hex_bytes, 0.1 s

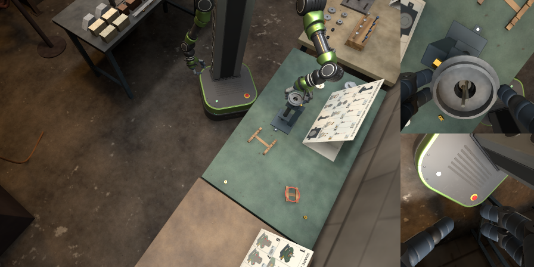R -17 1397 1113, 52 84 14, 42 -40 81, 29, tips 0 -24 145, 12 23 147, -12 23 146. L 465 1052 651, -1 100 -1, -98 -1 19, 71, tips 0 43 145, 12 -45 147, -12 -46 146. Base. Camera 2042, -2 92 40, 100 2 0

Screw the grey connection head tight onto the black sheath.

800800800800800800C558008008008008008008008008008047EA7E08297FE87E73E8008258008007DE8008007D8800800800800
